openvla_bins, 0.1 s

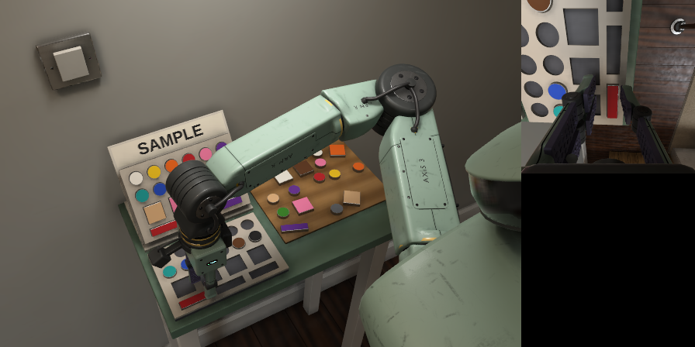R -98 192 906, -3 68 74, 45 66 -59, 29. Base. Camera 833, -1 -70 -72

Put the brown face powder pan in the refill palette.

138 118 136 127 128 128 86 128 128 128
